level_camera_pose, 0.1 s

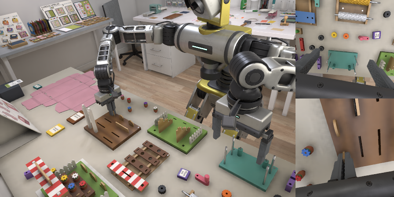R -233 586 829, 0 100 0, -69 0 -72, 3. L 177 420 401, 0 100 0, -63 0 78, 110. Base. Camera 617, -6 54 84, 99 12 0
R442646457500600500431500428003 L544605350500600500437500578110 B500500500

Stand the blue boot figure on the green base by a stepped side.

R442646457500600500431500428000
